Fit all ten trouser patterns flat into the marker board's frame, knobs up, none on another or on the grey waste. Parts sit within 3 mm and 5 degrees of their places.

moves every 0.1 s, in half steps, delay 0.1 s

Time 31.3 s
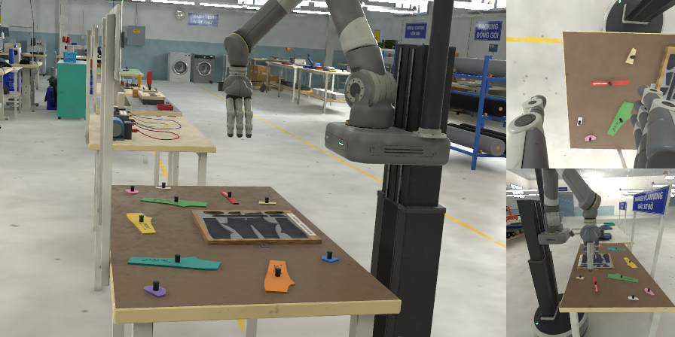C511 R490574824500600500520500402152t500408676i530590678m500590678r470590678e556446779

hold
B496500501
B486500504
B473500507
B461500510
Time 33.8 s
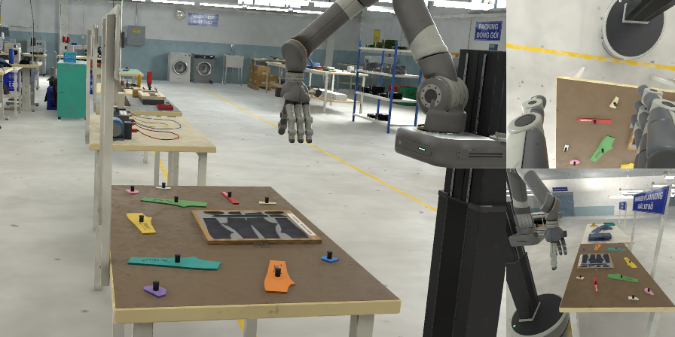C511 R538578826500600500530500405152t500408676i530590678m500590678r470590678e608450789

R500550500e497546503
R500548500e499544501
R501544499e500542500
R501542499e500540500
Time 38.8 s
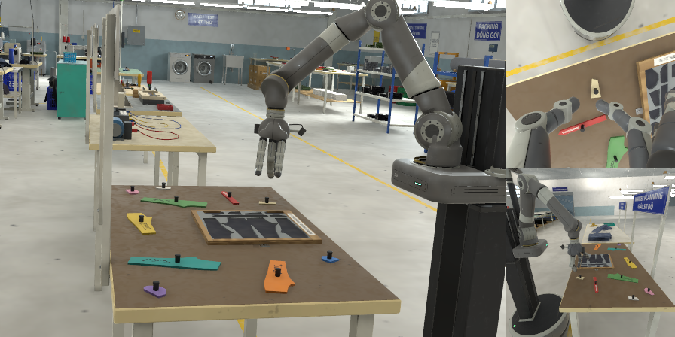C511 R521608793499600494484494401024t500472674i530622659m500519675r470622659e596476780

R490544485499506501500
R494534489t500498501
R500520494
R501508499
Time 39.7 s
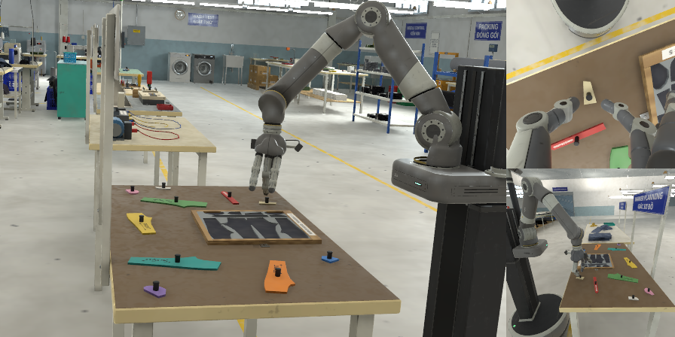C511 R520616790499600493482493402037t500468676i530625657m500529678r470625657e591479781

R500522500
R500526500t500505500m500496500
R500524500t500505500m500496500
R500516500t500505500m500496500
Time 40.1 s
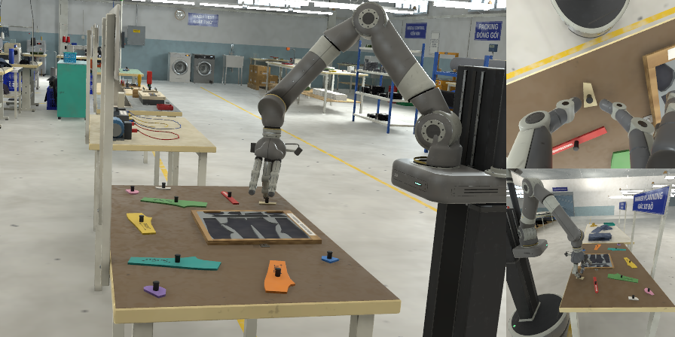C511 R520621790499600493482493402029t500473676i530625657m500525678r470625657e588482782

R500510500t500505500m500496500
Rt500505500m500496500
Rt500505500m500496500
Rt500505500m500496500
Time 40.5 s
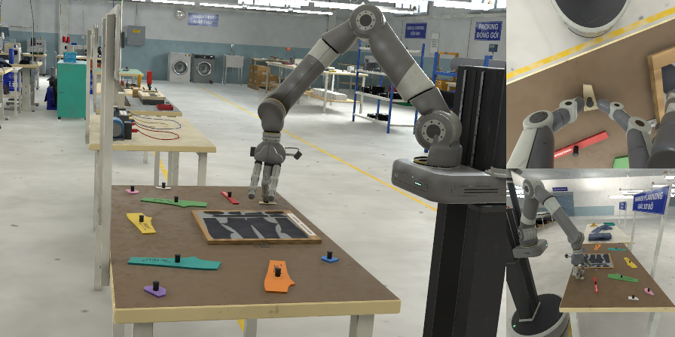C511 R520623790499600493482493402019t500479676i530625657m500521678r470625657e588482783

R500500500t500505500m500496500
Rt500505500m500496500
Rt500505500m500496500
Rt500501499i500499501m500498499r500499501
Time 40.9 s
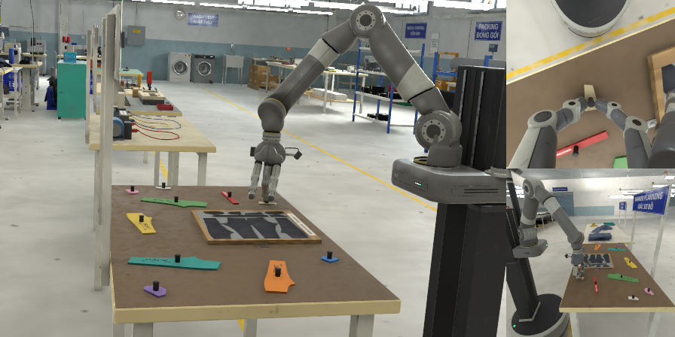C511 R520623790499600493482493402010t500484676i530625657m500517678r470625657e588482783

Rt500504498i500495505m500493497r500495505
R500500500i500493506m500491496r500493506
R500494500t500506498i500493506m500491497r500493506
R500484500i500492506r500492506
R500466500500502500500i500492506r500492506
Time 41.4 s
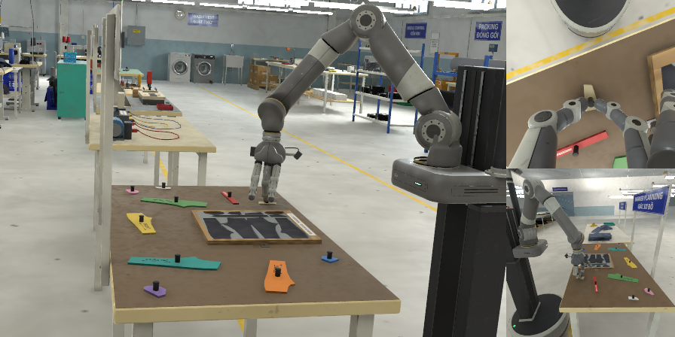C511 R520621790499600493482493402009t500484676i530617664m500516678r470617664e589481782

R500450497500504500500i500492506r500492506
R498448493500512500500i500492505r500492505
R497460486500526500500i500492505r500492505
R494478475499544499500
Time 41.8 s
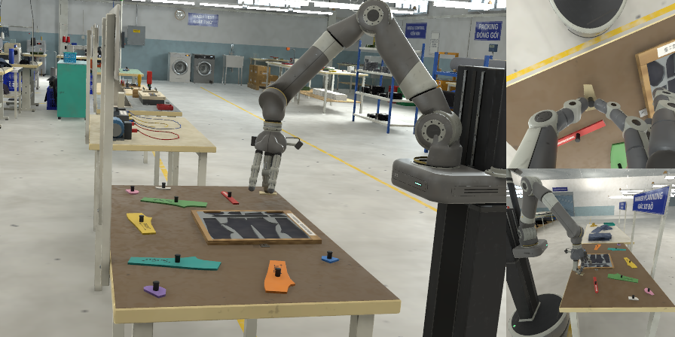C511 R520612789498600493474493404009t500484676i530608670m500516678r470608670e594477778

R492492465500560497500i500493504r500493504
R492498459501570499500
R491500458500574500500
R491498458500574500500i500497501r500497501
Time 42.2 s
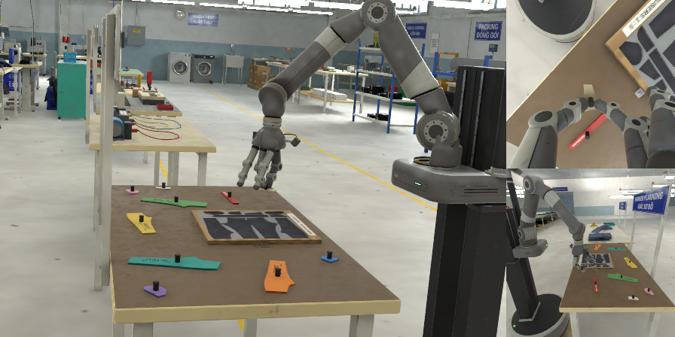C511 R518610781496600495433493426009t500484676i530601674m500516678r470601674e593475770

R491500458500574500500
R491500455500574500500i500497501r500497501
R492500456500576500500i500496501r500496501
R491500458500576500500
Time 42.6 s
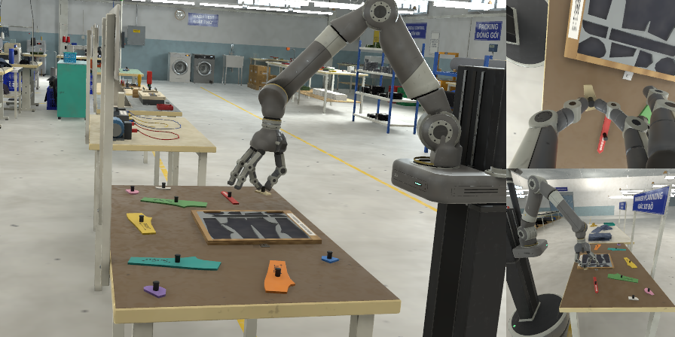C511 R516610772494600498403493476009t500484676i530598675m500516678r470598675e592475760

R490500456500574500500
R490500456500574500500
R491500458501574501500
R491500458501574501500
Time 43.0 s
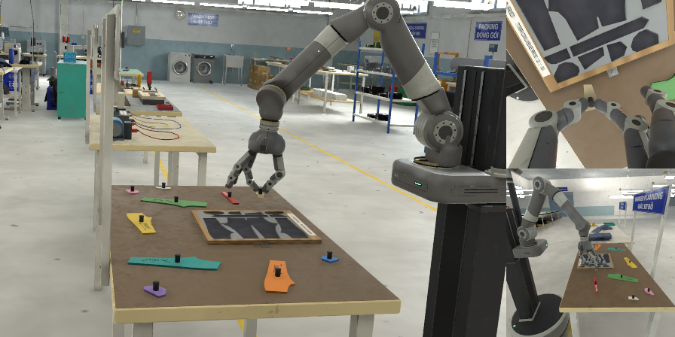C511 R513610762494600502406494533009t500484676i530595676m500516678r470595676e591475750

R490500456500574500500
R490500456500576500500
R491500458500576500500
R491502458499570501500
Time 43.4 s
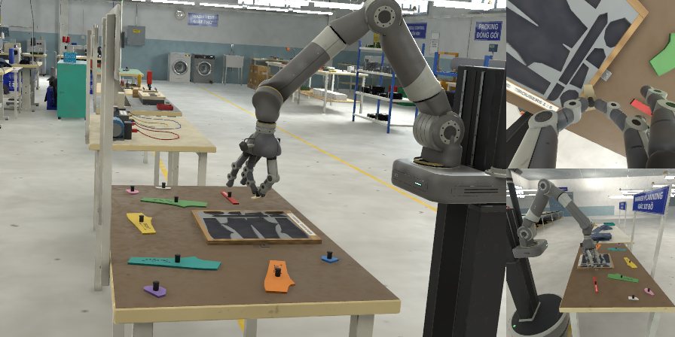C511 R511610753496600505440493580009t500484676i530595676m500516678r470595676e589478739

R491510463500562500500
R493518473500548500500
R497528483500530500500
R498530493500514500500
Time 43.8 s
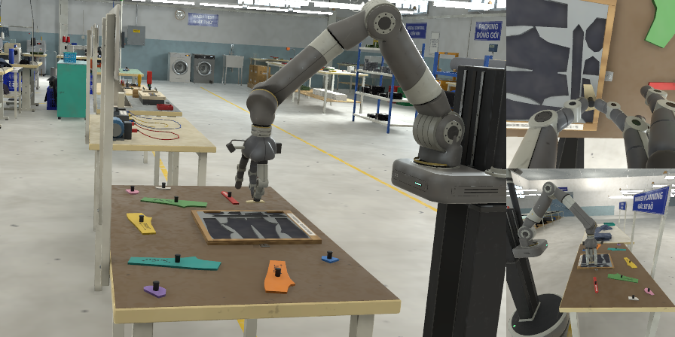C511 R510613745499600507479493598009t500484676i530595676m500516678r470595676e586482732

R499526499500504500500
R499518499
R501510501500500503500
hold
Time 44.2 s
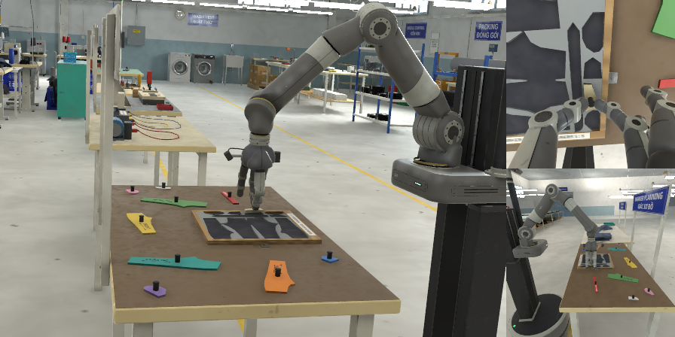C511 R509618745499600507483493598009t500484676i530595676m500516678r470595676e584484731

R500498500500500500500
hold
hold
R501502499500504500500
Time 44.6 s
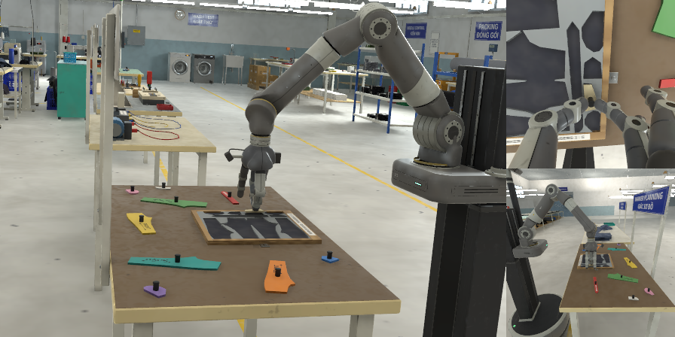C511 R509618745499600507483493598009t500484676i530595676m500516678r470595676e584484731

R501504499500508500500
R501506499500506500500
R501506499
R501508501
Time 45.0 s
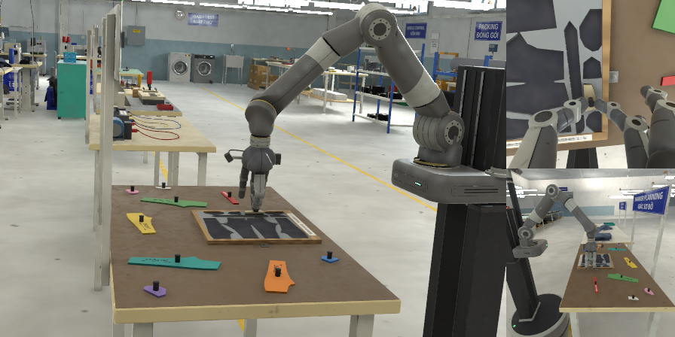C511 R510619745499600507487493599009t500484676i530595676m500516678r470595676e584485730

R500510500
hold
R500502500
R501502501
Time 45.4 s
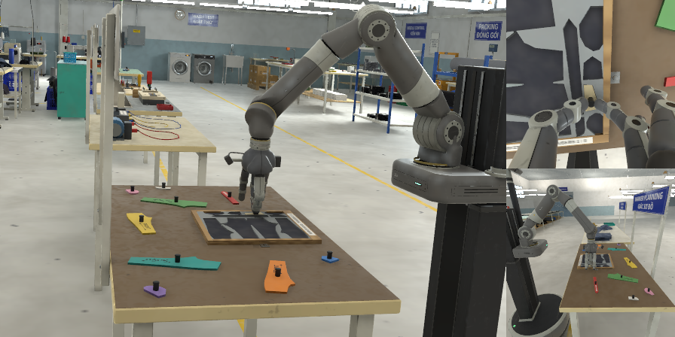C511 R510621745499600507487493599009t500484676i530595676m500516678r470595676e583485730

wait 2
R500500500t500504499m500494498
R500498500t500501499m500498499
Rt500499500m500501500
Rt500498500m500502500
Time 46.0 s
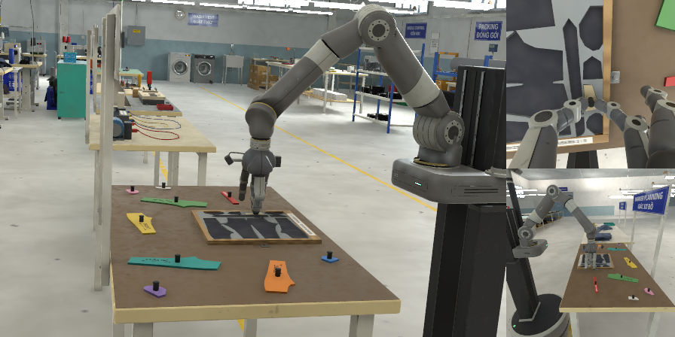C511 R510621745499600507487493599010t500484676i530595676m500517678r470595676e583485730

Rt500497500m500503500
Rt500495500m500504500
R500494500t500487500i500513493m500511500r500513493
R500486500500502500500i500520489m500509500r500520489
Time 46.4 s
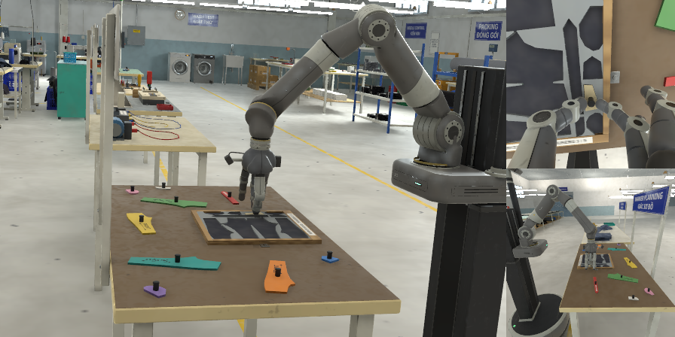C511 R510620745499600507487493599017t500480676i530595676m500520678r470595676e583485730

R499470507500504500500
R495458514500510500500i500517488r500517488
R485460536500524500500i500512491m500501500r500512491
R477472561500538500500
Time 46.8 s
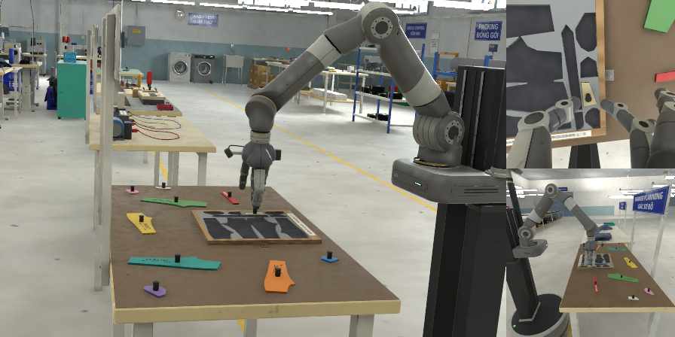C511 R509613747499600507494493600035t500470676i530617663m500528678r470617663e586483731

R470488582499550499500i500505496r500505496
R464498597500560500500i500503498r500503498
R462500602500564500500
R462500602500566500500
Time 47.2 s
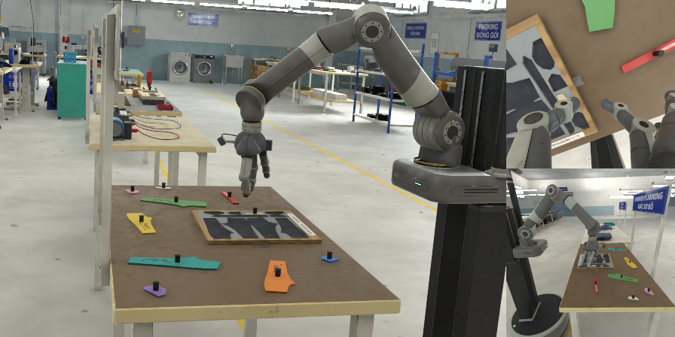C511 R502611766502600506534493594036t500469676i530625657m500529678r470625657e577489735

R462500605500566500500
R463504604500564500500
R465510599501560501500
R467516588501554501500
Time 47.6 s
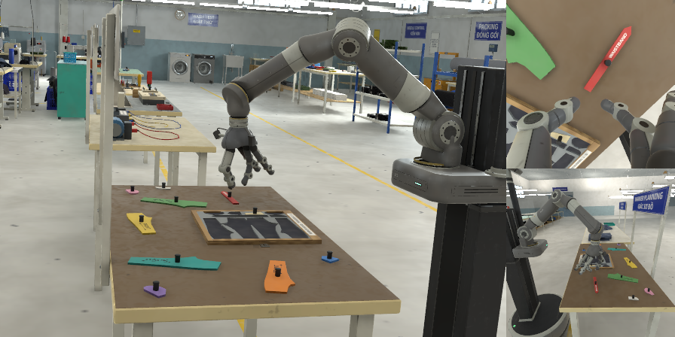C511 R494611789506600504576493565036t500469676i530625657m500529678r470625657e565500743

R475520565501542501500
R485522541501528501500
R493514521
R499506507500502503500
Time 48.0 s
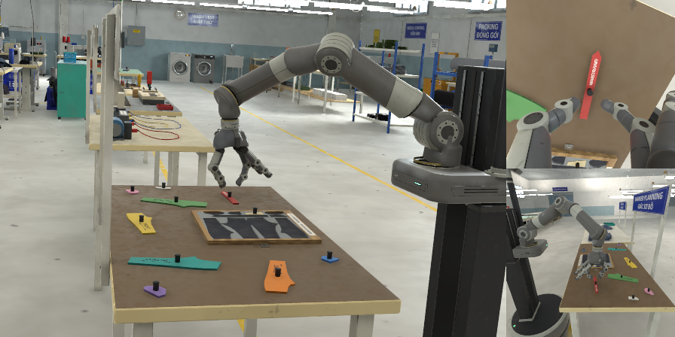C511 R489616802507600503591492541036t500469676i530625657m500529678r470625657e559508749

R500502500
R500500500500500500500
hold
hold
